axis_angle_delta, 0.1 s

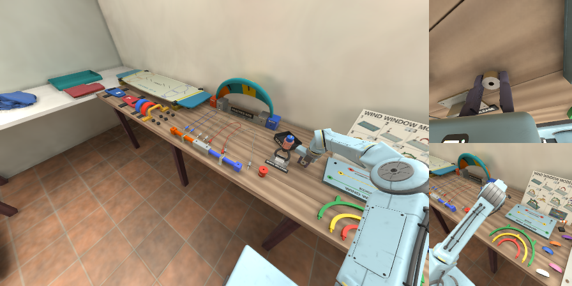R 687 130 834, 0 0 -100, -27 -96 0, 28. Base. Camera 5 234 1460, 58 44 -69, 60 -80 0

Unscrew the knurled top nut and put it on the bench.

position: 0.0 0.0 -0.2; rotation: -0.61 0.75 0.26 0.2; gripper: 0.0
